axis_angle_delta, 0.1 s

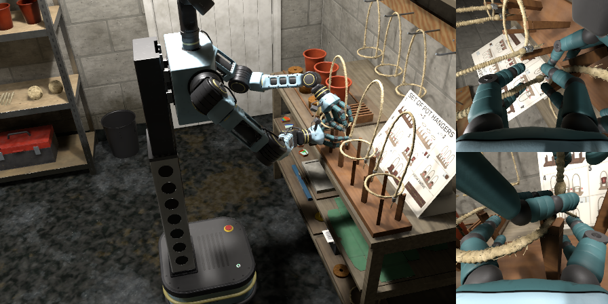R 608 -37 840, 99 7 -8, 6 -98 -17, 99, tips 19 -55 131, 19 60 130, -19 55 131, -19 -55 131. L 609 -82 909, 40 -72 -57, -23 52 -82, 23, tips 18 21 132, 19 -18 131, -19 -18 131, -19 23 132. Base. Camera -63 -1539 1931, 11 80 -59, 98 -18 -7

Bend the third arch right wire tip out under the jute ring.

right position: 0.2 0.0 -0.1; rotation: 0.95 0.28 -0.14 3.7; gripper: 10.4; thumb: 0.0 0.0 0.1; index: 0.0 0.5 -0.1; middle: 0.0 0.0 0.0; ring: 0.0 0.0 0.0
left position: 0.0 0.5 -0.7; rotation: 0.65 0.76 -0.01 1.0; gripper: 0.7; thumb: 0.1 -0.8 -0.3; index: 0.0 1.0 -0.4; middle: 0.0 1.0 -0.3; ring: 0.0 -1.1 -0.3
base: 0.0 0.0 0.0
